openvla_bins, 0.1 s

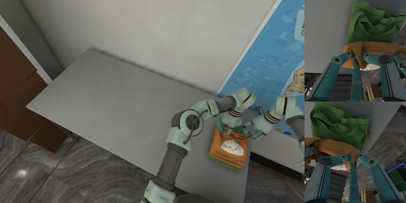R 503 178 804, -15 68 72, 82 49 -29, 7, tips 0 -19 143, 7 -4 146, -8 -2 146. L 377 156 816, 1 71 71, 95 -23 22, 7, tips 0 20 144, 9 1 147, -3 3 147. Base. Camera 888, 3 -53 -85

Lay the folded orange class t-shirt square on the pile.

128 128 128 129 128 128 45 128 128 128 128 128 128 128 128 128 128 128 128 129 127 128 47 128 128 128 128 128 128 128 128 128 128 128 128
